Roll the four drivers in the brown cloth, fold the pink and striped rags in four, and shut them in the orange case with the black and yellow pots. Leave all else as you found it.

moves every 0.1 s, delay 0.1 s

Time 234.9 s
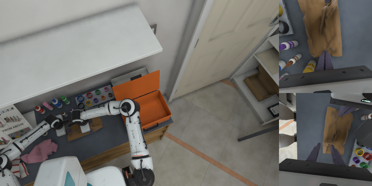C567 R418804314500600500463500593045e489710316 L377821312501600500537500407002e341726252

hold
L500501499
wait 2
L500498499500500499500
L500494498501500497500
L501490498502500495500
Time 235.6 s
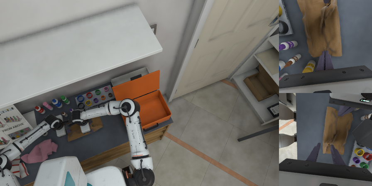C567 R418804314500600500463500593045e489710316 L377821311501600500537500407002e340726251

L502487497502500494500e489492489
L501487496502500494500
L501488496502500494500
L501489494502500494500
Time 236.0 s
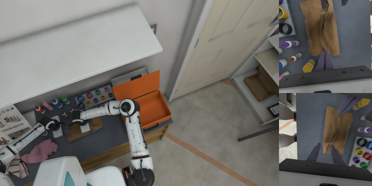C567 R418804314500600500463500593045e489710316 L378816310509600503537500407002e336724247

L502488493502500495500
L503488492502500495500
L502489491501500495500
L502490491501500495500
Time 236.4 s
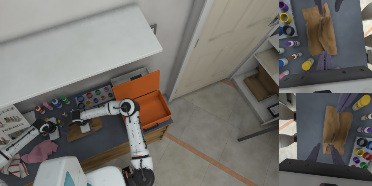C567 R418804314500600500463500593045e489710316 L379811307517598507537500407002e331723241

L503491491502500495500
L504492490502500495500
L503494489501500495500
L503495489501500496500
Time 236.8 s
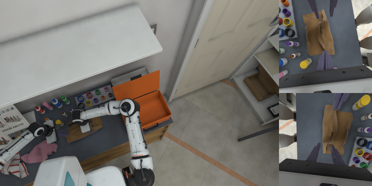C567 R418804314500600500463500593045e489710316 L380807303524597510537500407002e326722234

L504496488501500496500
L504497487501500496500
L504497487501500497500
L503498490501500498500
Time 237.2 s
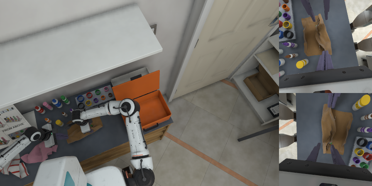C567 R418804314500600500463500593045e489710316 L381805298530595511537499407002e323723228

L502499493500500498500
L501500496
hold
hold
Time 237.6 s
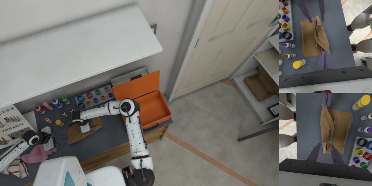C567 R418804314500600500463500593045e489710316 L383804294532594512537499407002e322723224

hold
R503504505500500500494
R506508510 L500500500501500500500
R509512513
R509513512
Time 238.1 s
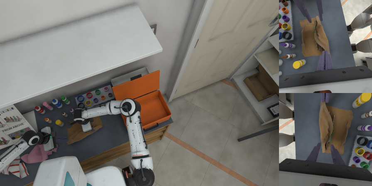C567 R420806317500600500463500593045e490711317 L383804294532594513537500407002e322723224

R506514508
R503514504500500500494e499504500
R501514501 Le500498501
R500513500500500500494 L500500500
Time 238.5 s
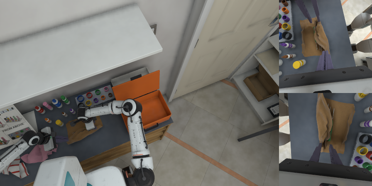C567 R422813320500600500463500593033e491714317 L383804294532594513537500407002e322723224

R500511500
R500507500500500500495
R499503500
hold
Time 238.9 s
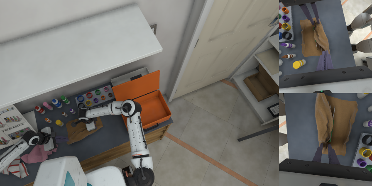C567 R422817320500600500463500593022e490717318 L383804294532594513537500407002e322723224

R500500500
hold
R500500500500500500494
hold
R500500501500500500496
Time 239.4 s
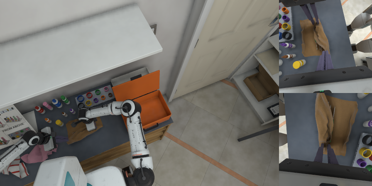C567 R422817320500600500463500593016e490717317 L383804294532594513537500407002e322723224

hold
hold
hold
R500500500500500500496
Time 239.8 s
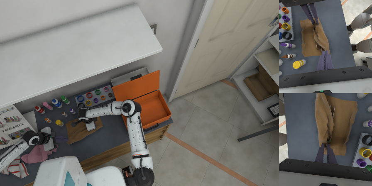C567 R422817320500600500463500593012e490717317 L383804294532594513537500407002e322723224

hold
R500500500500500500497
hold
hold
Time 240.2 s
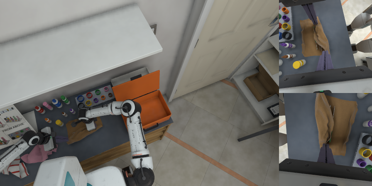C567 R422817320500600500463500593002e490717317 L383804294532594513537500407002e322723224

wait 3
R503493499 L500498500499500501500
R506485498 L500496499499500503500
R509478496 L501494498499500504500
R511476494 L502495496498500505500
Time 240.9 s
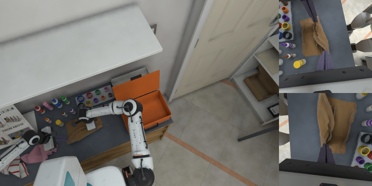C567 R424812319500600500463500593002e492715318 L383803294530595512537500407002e322722225

R511478492 L503496495497500506500
R511482490 L503497494498500506500
R511489489501500500500 L503498493500500506500
R511495488503500501500e509488498 L503500492501500506500
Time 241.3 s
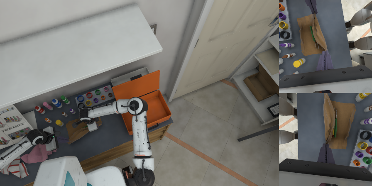C567 R429804316499600500463499593002e498709318 L384801292522597509537500407002e324719228

R510499487505500501500 L504502491503499507500
R509500486507500502500 L505504490505499507500
R510503484508500503500 L506506487506500508500e501494502
R510504482508500503500 L506508485507500508500
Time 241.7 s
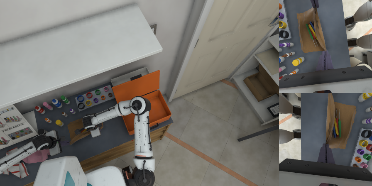C567 R433803310496599509463490593002e502704317 L386803288511598515538509408002e324717229

R511507480508500503500 L507510483507499508500
R510508479508500503500 L508511482506499507500
R508509482506500502500 L507509484505500505500
R505508487504500501500 L505507489503500504500
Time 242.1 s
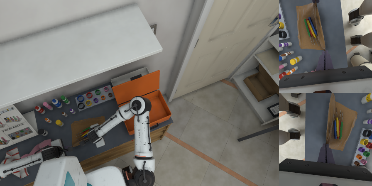C567 R438806301491597521464477590002e502703317 L389807280500597524536523410002e325718231

R502504493 L502504495
R501501498 L501501498
R500500499500500500500
R500500500
